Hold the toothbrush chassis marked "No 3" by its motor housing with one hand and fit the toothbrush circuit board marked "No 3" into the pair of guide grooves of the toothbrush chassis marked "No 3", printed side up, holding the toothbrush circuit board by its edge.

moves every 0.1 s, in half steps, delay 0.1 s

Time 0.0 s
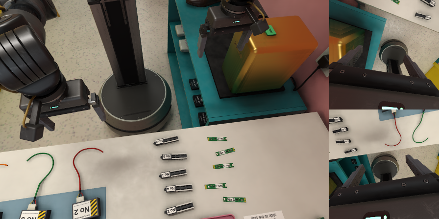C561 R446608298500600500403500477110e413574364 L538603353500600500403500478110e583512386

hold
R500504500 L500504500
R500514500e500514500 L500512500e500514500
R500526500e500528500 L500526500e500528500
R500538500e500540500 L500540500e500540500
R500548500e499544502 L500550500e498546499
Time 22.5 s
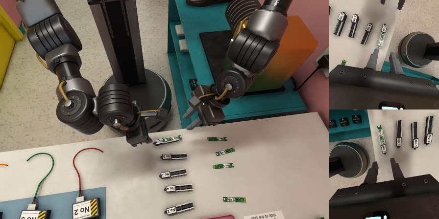C561 R486645305525597506525500403034e427591350 L517644315455588488474500597030e570547372

R500500500
done
